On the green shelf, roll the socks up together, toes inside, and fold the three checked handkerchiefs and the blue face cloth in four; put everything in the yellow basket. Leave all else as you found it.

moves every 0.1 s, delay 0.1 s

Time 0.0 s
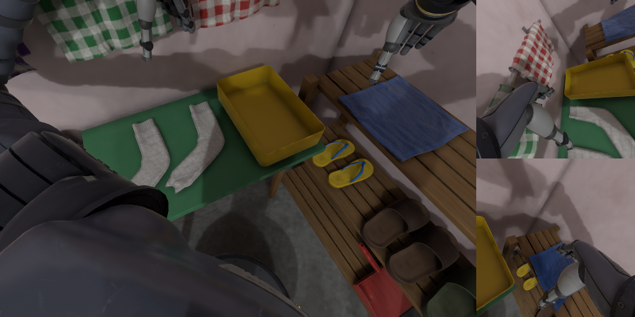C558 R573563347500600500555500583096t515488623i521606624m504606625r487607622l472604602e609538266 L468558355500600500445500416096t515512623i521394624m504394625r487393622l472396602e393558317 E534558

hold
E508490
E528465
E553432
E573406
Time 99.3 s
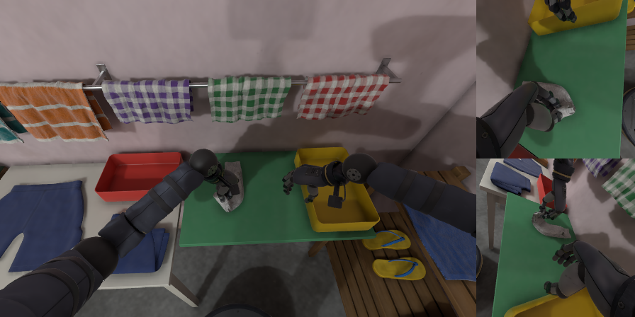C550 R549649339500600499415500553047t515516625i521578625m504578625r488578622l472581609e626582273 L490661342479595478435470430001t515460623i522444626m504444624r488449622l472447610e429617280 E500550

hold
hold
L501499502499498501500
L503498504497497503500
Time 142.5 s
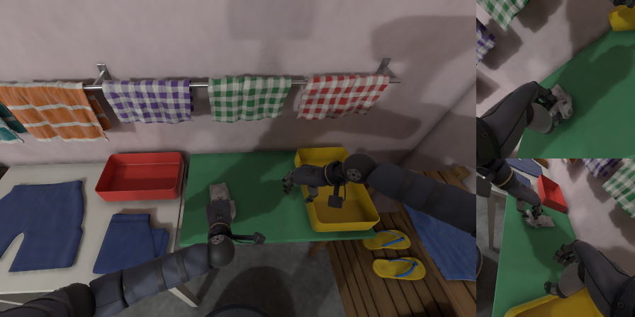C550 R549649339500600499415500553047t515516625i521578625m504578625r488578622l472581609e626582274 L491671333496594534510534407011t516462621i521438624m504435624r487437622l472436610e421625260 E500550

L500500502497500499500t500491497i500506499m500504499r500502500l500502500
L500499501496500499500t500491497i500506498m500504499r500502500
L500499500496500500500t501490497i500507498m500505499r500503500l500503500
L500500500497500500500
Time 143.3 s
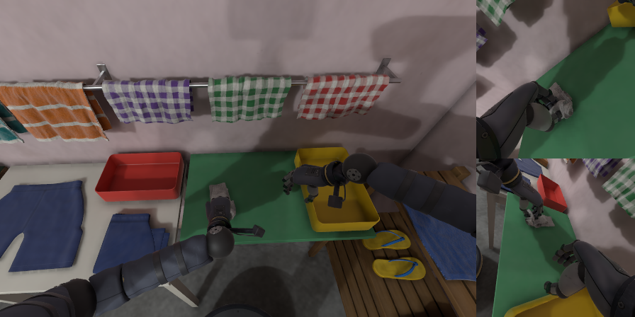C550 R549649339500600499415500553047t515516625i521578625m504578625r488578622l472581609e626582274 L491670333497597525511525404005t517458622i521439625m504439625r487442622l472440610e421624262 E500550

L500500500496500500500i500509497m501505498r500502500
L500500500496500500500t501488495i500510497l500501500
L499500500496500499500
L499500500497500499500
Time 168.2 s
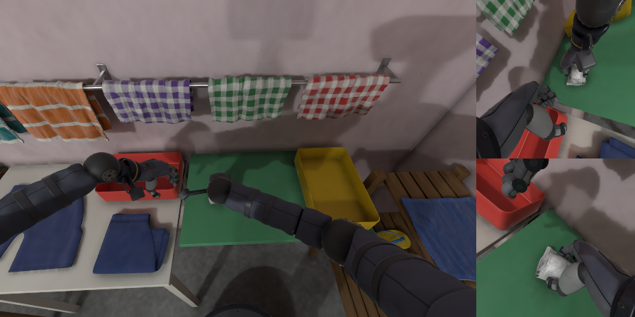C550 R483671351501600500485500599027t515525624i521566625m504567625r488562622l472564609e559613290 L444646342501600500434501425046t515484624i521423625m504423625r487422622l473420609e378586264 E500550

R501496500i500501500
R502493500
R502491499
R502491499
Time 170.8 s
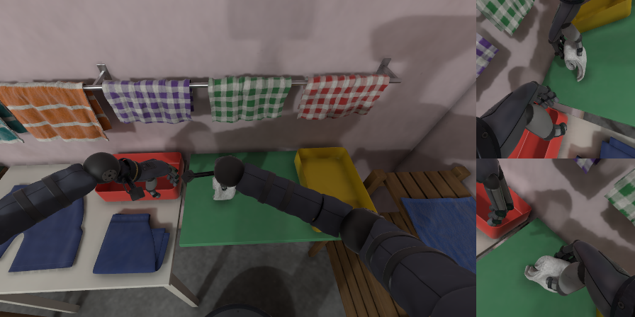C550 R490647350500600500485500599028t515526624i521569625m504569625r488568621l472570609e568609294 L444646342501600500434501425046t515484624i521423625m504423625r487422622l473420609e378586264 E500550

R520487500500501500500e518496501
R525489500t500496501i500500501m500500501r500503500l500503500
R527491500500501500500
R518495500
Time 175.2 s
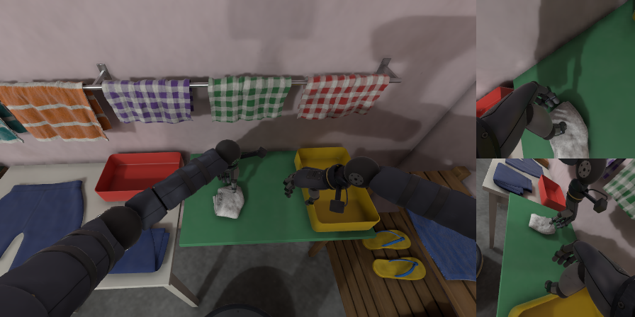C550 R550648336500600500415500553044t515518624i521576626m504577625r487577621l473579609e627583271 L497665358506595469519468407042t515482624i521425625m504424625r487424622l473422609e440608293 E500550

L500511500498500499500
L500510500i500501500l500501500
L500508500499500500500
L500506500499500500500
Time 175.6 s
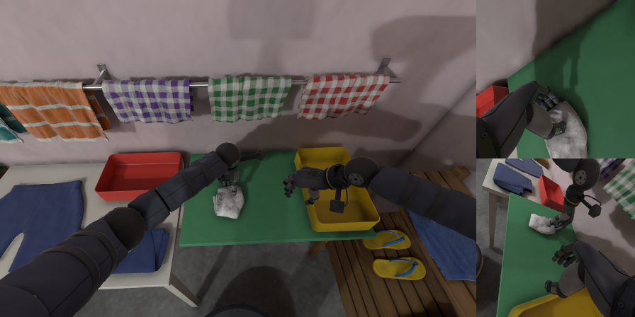C550 R550648336500600500415500553044t515518624i521576626m504577625r487577621l473579609e627583271 L497669358507594466518465408041t515481624i521426625m504425625r487425622l473423609e442609293 E500550

L500502500499500500500
L500500500i500499500
hold
hold
hold
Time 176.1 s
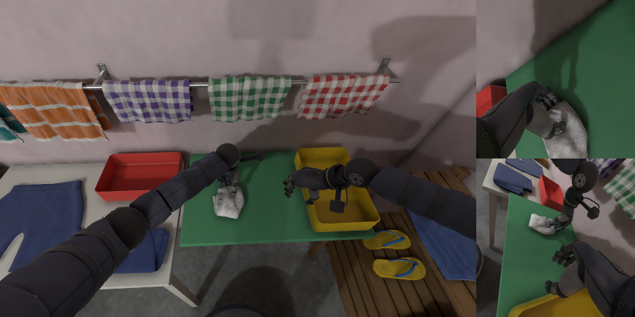C550 R550648336500600500415500553044t515518624i521576626m504577625r487577621l473579609e627583271 L497670358507593465518464408041t515481624i521426625m504425625r487425622l473423609e442609293 E500550

L500500499499500500500t500496500i500502500m500501500r500506500l500506500
L500501498498500499500t500489498i500506499m500503499
L500501498498500499500t501482496i500510498m501505498r500506500
L500501498498500500500t501481496i500511498m501507499r500504500l500503500
L501500498497500500500t501487497r500503500l500503500
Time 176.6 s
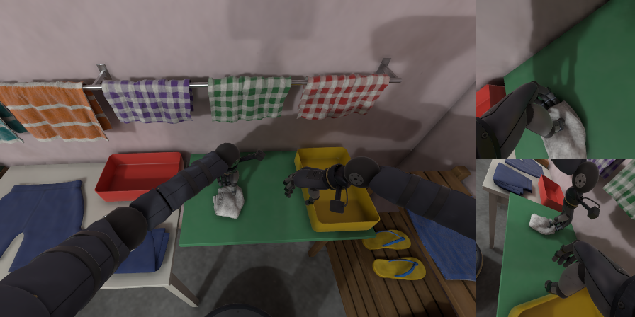C550 R550648336500600500415500553044t515518624i521576626m504577625r487577621l473579609e627583271 L497671357508593463518462409027t515471623i521431625m504428624r487431622l473429609e443609293 E500550

L501500498497500499500t501492498i500506499m500505500r500504500l500504500
L500501498t500495498i500505499m500505499r500505500l500505500
L499501498t500495499i500505499m500505499r500505500l500505500
L499500497
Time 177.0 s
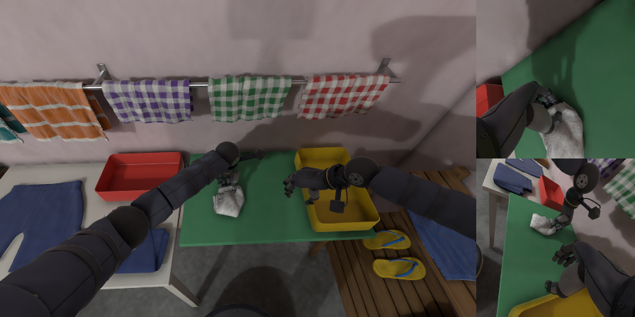C550 R550648336500600500415500553044t515518624i521576626m504577625r487577621l473579609e627583271 L497671356509591460518459411008t516460620i521439623m504435624r487435622l472433609e443608294 E500550

L500499497501500501500t500495499i499505499m500503500r500503500l500503500
Lt500494498i499506499m500503500
L501499498502500500500r500502500l500502500
L501499497503500500500t501492498i500507499m500503500r500502500l500502500
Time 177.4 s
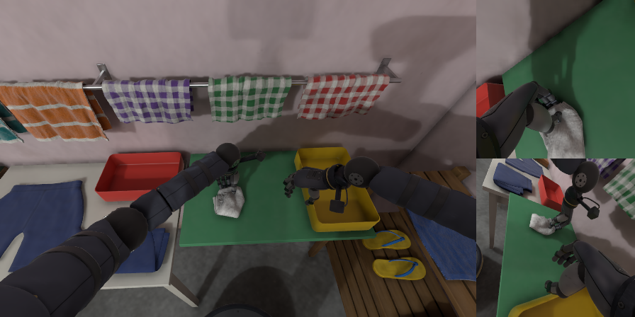C550 R550648336500600500415500553044t515518624i521576626m504577625r487577621l473579609e627583271 L497670356508592461518460410005t516459621i521440624m505438624r487439622l472438609e443609293 E500550

L500499497504500501500i500507498m500503499r500502500l500502500
L500499498504500501500t501491497i500508498m500504499r500502500l500502500
L500499497505500501500t501490496i500509497m500505499r500503500l500502500
L500498497505500501500l500502500
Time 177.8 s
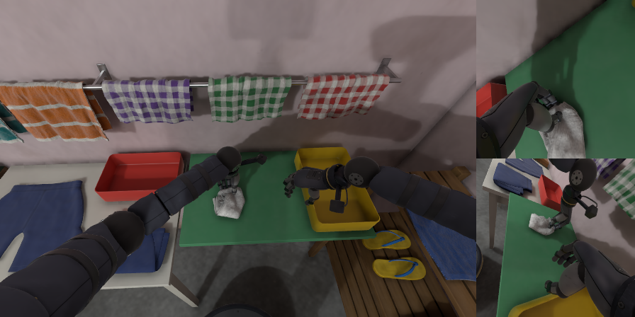C550 R550648336500600500415500553044t515518624i521576626m504577625r487577621l473579609e627583271 L498670355507594466518465408004t516459621i521440625m504439624r487441622l472440609e441610291 E500550

L501498498505500501500
L501499498505500501500t500489496r500501500l500501500
L500499497505500501500i499509497r500501500l500501500
L500498497505500501500i499510497m500504498
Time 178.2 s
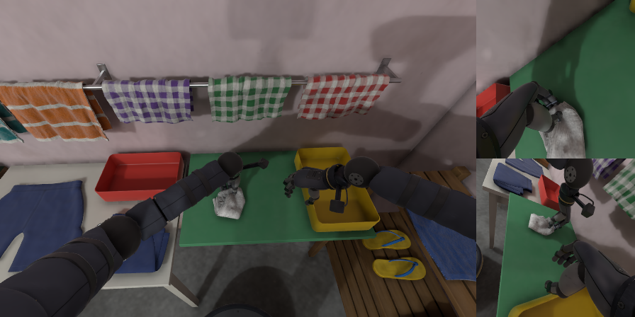C550 R550648336500600500415500553044t515518624i521576626m504577625r487577621l473579609e627583271 L498669354505596473519473406004t517459622i521440625m504441625r487444622l472442609e439612289 E500550

L500498498505500501500l500501500
L500499499503500500500r500501500
L500500499m500504499
hold
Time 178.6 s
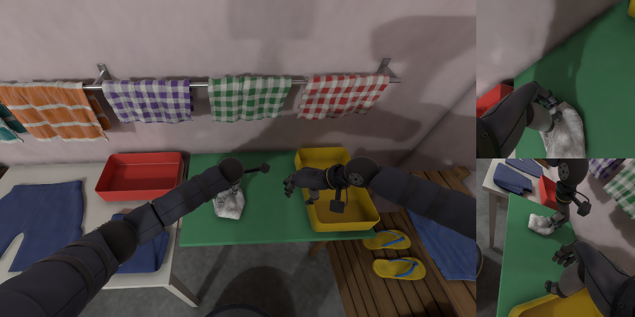C550 R550648336500600500415500553044t515518624i521576626m504577625r487577621l473579609e627583271 L498669353504598480519479404003t517459622i521441625m504441624r487444622l472443609e437613288 E500550

hold
Lt501488496l500501500
Li500510497m500505498r500501500
hold
Lt500488495i500511496l500501500
Lt500487495i499512496m501505498r500501500
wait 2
Lr500501499
hold
Lm500505498
hold
L500499500499500500500
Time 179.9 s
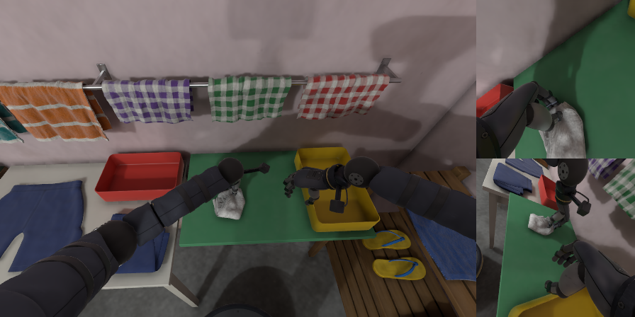C550 R550648336500600500415500553044t515518624i521576626m504577625r487577621l473579609e627583271 L498669353504598480519479404003t517459622i521441625m504442625r487447621l472445609e437613288 E500550

L500497499497500500500
L499494498495500499500
L498492497493500499500
L498492496493500499500m500505498
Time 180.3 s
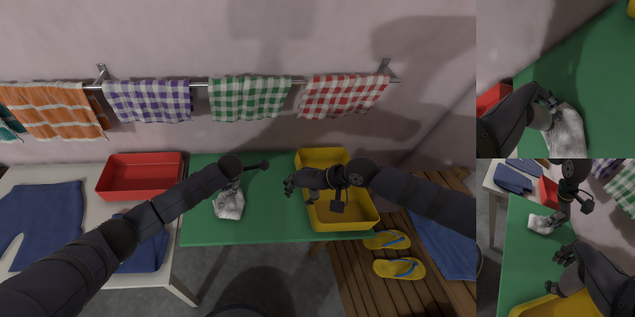C550 R550648336500600500415500553044t515518624i521576626m504577625r487577621l473579609e627583271 L497667352505596474519474405003t517459622i521441625m504442625r487447621l472445609e438612288 E500550

L499493495493500499500
L498495494494500499500l500501500
L497497493496500499500m500505498e495498501
L497499491497500500500
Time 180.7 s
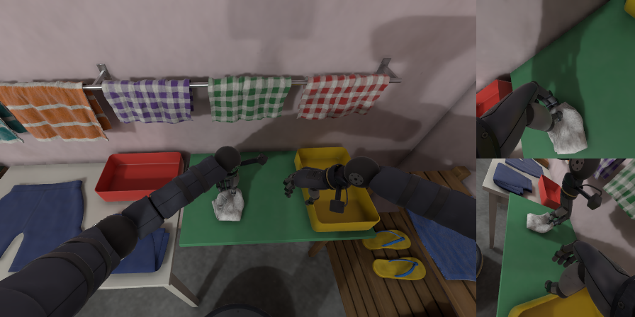C550 R550648336500600500415500553044t515518624i521576626m504577625r487577621l473579609e627583271 L497664350507593465519464408003t517459623i521441625m504442625r487447621l472445609e438611290 E500550

L498500490498500500500
L497501489498500499500r500501500
L497501490497500499500t501486494
L498501490497500500500
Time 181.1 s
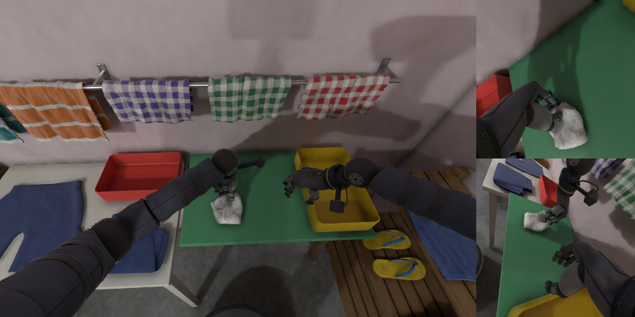C550 R550648336500600500415500553044t515518624i521576626m504577625r487577621l473579609e627583271 L496664345508592462518461410003t517459623i521441625m504442625r487447621l472446609e435612288 E500550

L498501490497500500500
L497501489497500499500
L497500490497500499500
L497501490497500500500
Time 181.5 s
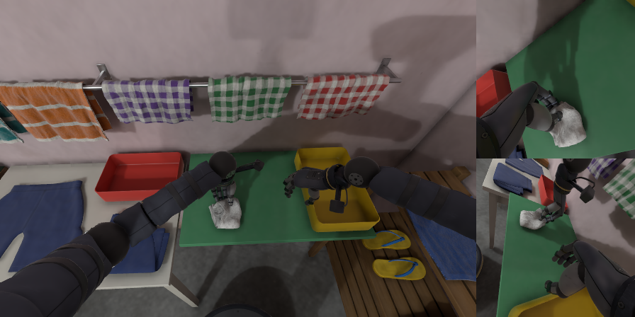C550 R550648336500600500415500553044t515518624i521576626m504577625r487577621l473579609e627583271 L495665340508590458518457412003t517459622i521441625m504442625r487447621l472446609e433613286 E500550

L498501490497500500500
L498501491
L499500493499500499500
L499500496
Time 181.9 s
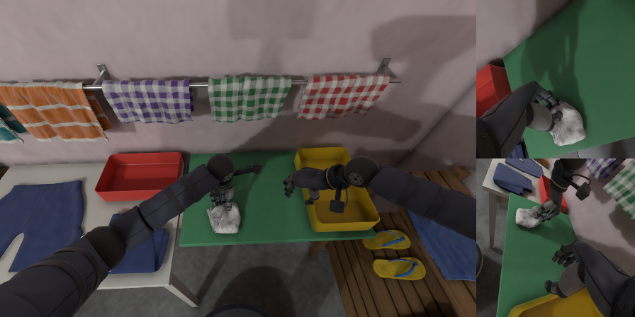C550 R550648336500600500415500553044t515518624i521576626m504577625r487577621l473579609e627583271 L494665336509589455518454413003t517459622i521441625m504442625r487447621l472446609e432614285 E500550

L499500499499500500500
hold
hold
hold
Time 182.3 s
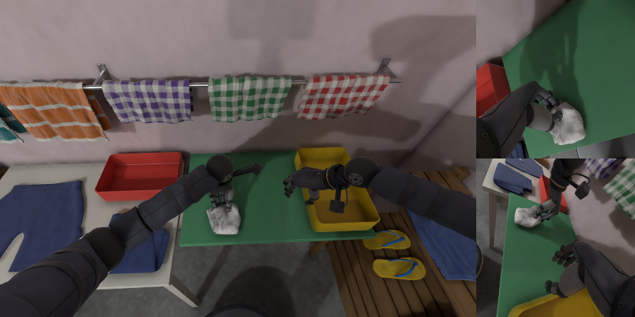C550 R550648336500600500415500553044t515518624i521576626m504577625r487577621l473579609e627583271 L494665336509588454518453414003t517459622i521441625m504442625r487447621l472446609e431614284 E500550

L500495501502500500500
L500490502505500501500
L500485504507500502500
L500482505508500502500
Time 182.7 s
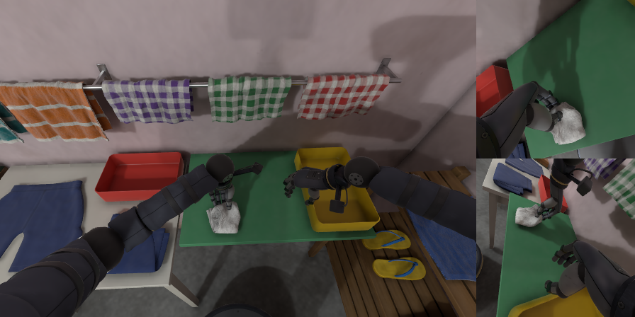C550 R550648336500600500415500553044t515518624i521576626m504577625r487577621l473579609e627583271 L494662337508591458518458411003t517459622i521441625m504442625r487447621l472446609e431614284 E500550

L500480506509500501500
L499480506509501501500
L499480506508501502500
L500480507508500502500e496494507
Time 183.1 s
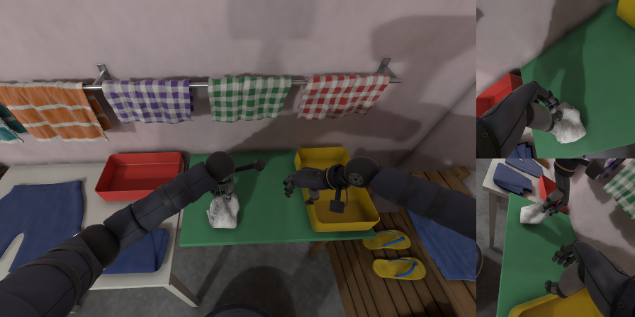C550 R550648336500600500415500553044t515518624i521576626m504577625r487577621l473579609e627583271 L493654340506596471518470406003t517459622i521441625m504442625r487447621l472446609e429613285 E500550

L500481509508501501500
L499482510507502501500
L499483511507501501500
L500483511508501501500
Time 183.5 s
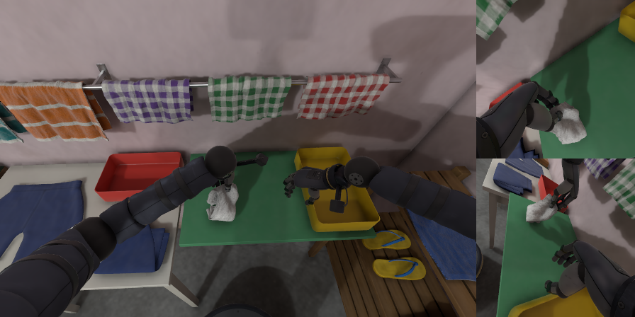C550 R550648336500600500415500553044t515518624i521576626m504577625r487577621l473579609e627583271 L493645344503598482518482403003t517459622i521441626m504442625r487447621l472446609e427610288 E500550

L500483511508502501500
L499483511507502501500
L499483511507501502500
L500484512507501501500
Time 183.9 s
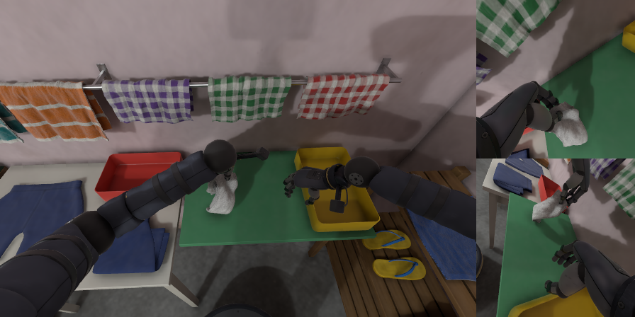C550 R550648336500600500415500553044t515518624i521576626m504577625r487577621l473579609e627583271 L493638350501600494516494401002t517459622i521441626m504442625r487447621l472446609e427608290 E500550

L500486514506501501500
L499488516505501501500
L499491517504500500500
L499492518503500500500
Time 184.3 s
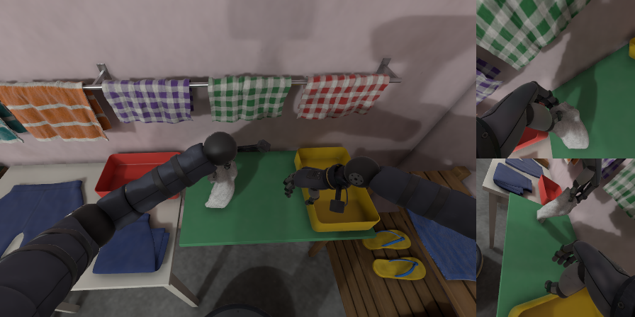C550 R550648336500600500415500553044t515518624i521576626m504577625r487577621l473579609e627583271 L492632357499600502514502401002t517459622i521441626m504442625r487447621l472446609e427605293 E500550

L499494515502500500500e501492507
L499496510502500500500
L499497505
L500499501
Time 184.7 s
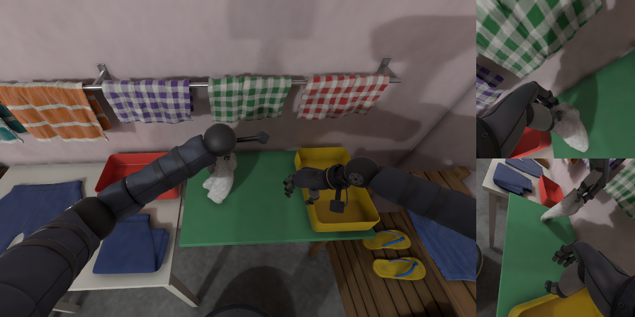C550 R550648336500600500415500553044t515518624i521576626m504577625r487577621l473579609e627583271 L492630363499600505514505401002t517459622i521441626m504442625r487447621l472446609e427603296 E500550

hold
hold
hold
hold
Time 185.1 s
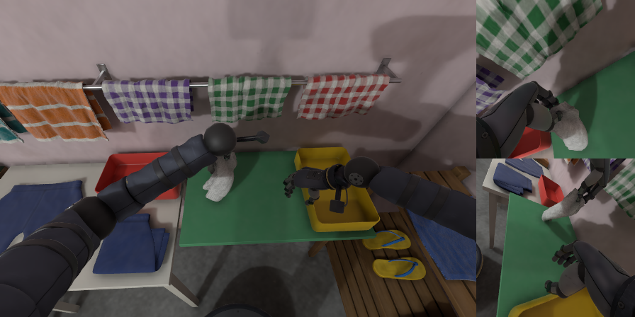C550 R550648336500600500415500553044t515518624i521576626m504577625r487577621l473579609e627583271 L492630363499600506514506401002t517459622i521441626m504442625r487447621l472446609e428603296 E500550

hold
hold
hold
hold
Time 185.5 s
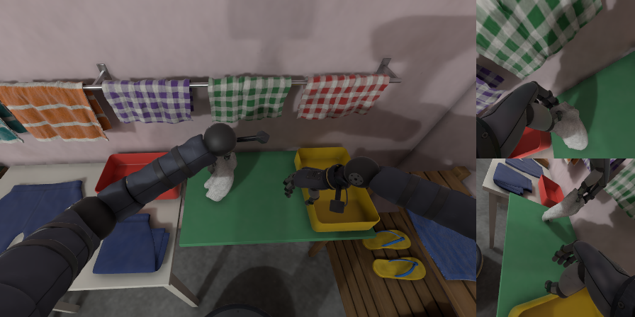C550 R550648336500600500415500553044t515518624i521576626m504577625r487577621l473579609e627583271 L492630363499600506514506401002t517459622i521441626m504442625r487447621l472446609e428603296 E500550

hold
hold
hold
hold
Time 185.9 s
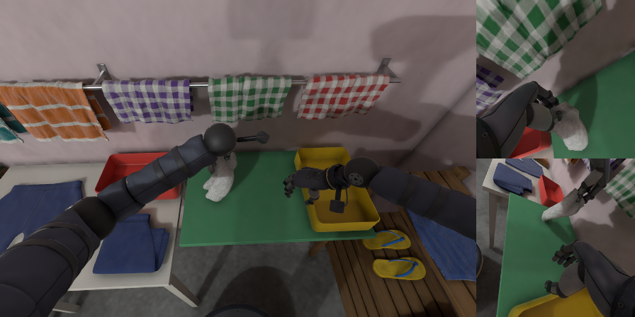C550 R550648336500600500415500553044t515518624i521576626m504577625r487577621l473579609e627583271 L492630363499600506514506401002t517459622i521441626m504442625r487447621l472446609e428603296 E500550

hold
hold
hold
hold
hold
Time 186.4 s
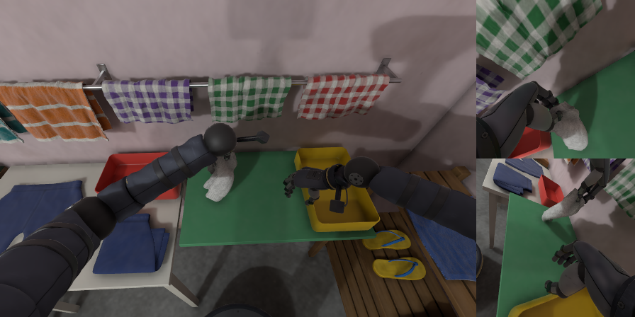C550 R550648336500600500415500553044t515518624i521576626m504577625r487577621l473579609e627583271 L492630363499600506514506401002t517459622i521441626m504442625r487447621l472446609e428603296 E500550

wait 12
L500499500
L501496502501500501500
L503493504503501501500
L503493505504502500500
L503493505504502500500
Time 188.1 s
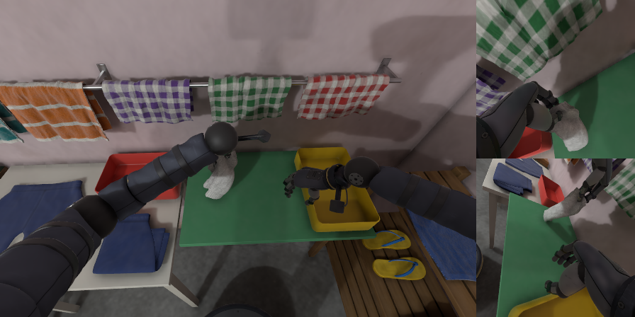C550 R550648336500600500415500553044t515518624i521576626m504577625r487577621l473579609e627583271 L493628364498600508514508401002t517459622i521441626m504442625r487447621l472446609e428602297 E500550

L503492505504501501500
L503492504503501501500
L502495502502501500500
L501499501
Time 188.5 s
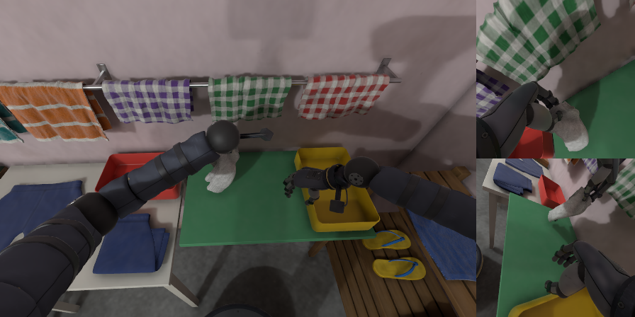C550 R550648336500600500415500553044t515518624i521576626m504577625r487577621l473579609e627583271 L494625366498599513512513402002t517459622i521441626m504442625r487447621l472446609e429601298 E500550

hold
hold
hold
hold
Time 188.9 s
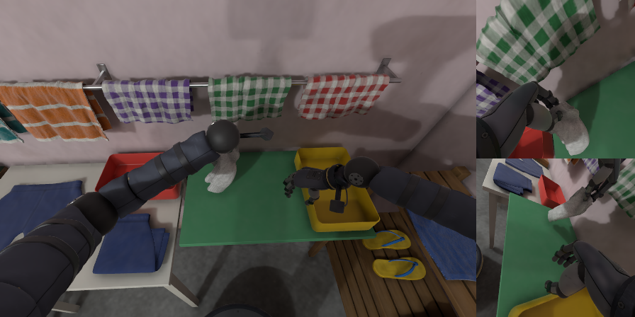C550 R550648336500600500415500553044t515518624i521576626m504577625r487577621l473579609e627583271 L494625367498599514511514402002t517459622i521441626m504442625r487447621l472446609e429601298 E500550

hold
hold
hold
hold
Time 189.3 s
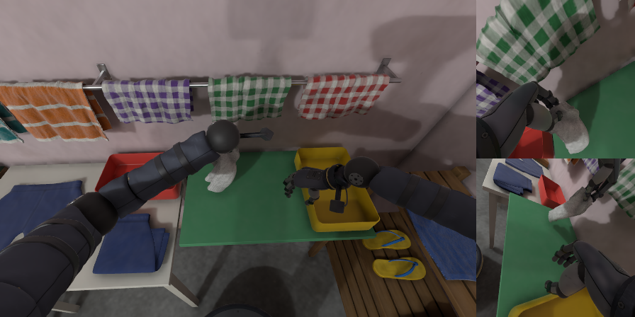C550 R550648336500600500415500553044t515518624i521576626m504577625r487577621l473579609e627583271 L494625367498599514511514402002t517459622i521441626m504442625r487447621l472446609e429601298 E500550

hold
hold
hold
hold
hold
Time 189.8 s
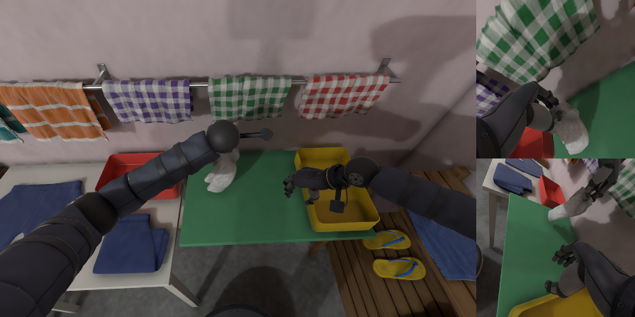C550 R550648336500600500415500553044t515518624i521576626m504577625r487577621l473579609e627583271 L494625367498599514511514402002t517459622i521441626m504442625r487447621l472446609e429601298 E500550

L500502497
L501504494501500500500
L501507491502501500500
L501508490502501500500
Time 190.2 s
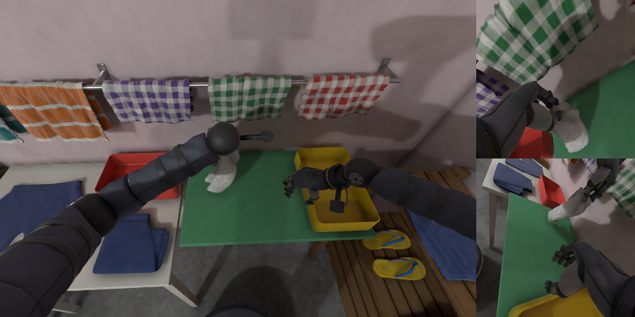C550 R550648336500600500415500553044t515518624i521576626m504577625r487577621l473579609e627583271 L494626365498599514511514402002t517459622i521441626m504442625r487447621l472446609e428602297 E500550

L501510489502501500500
L502510489
L501510489500502500500
L501510489500502500500
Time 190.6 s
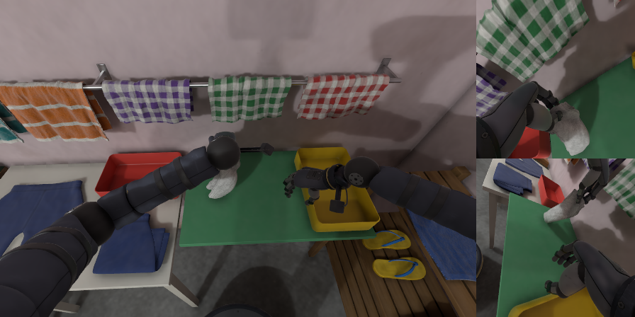C550 R550648336500600500415500553044t515518624i521576626m504577625r487577621l473579609e627583271 L495630361498599517509517402002t517459622i521441626m504442625r487447621l472446609e427605294 E500550

L501510490500502500500
L501511489500502500500
L501511489500502500500e495503495
L501510489500502500500
